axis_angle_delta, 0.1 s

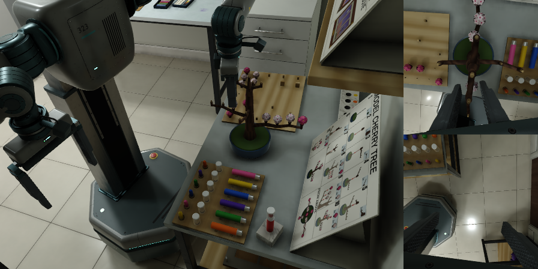R 382 -400 288, 0 0 -100, 0 -100 0, 128. L 519 107 206, -1 3 -100, 46 -89 -3, 38. Camera 950 -577 868, -46 54 -71, 82 55 -11

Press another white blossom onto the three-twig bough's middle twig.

right position: 0.0 0.0 0.0; rotation: -0.61 -0.79 -0.08 0.1
left position: -2.7 1.3 1.7; rotation: -0.18 -0.19 -0.96 1.6
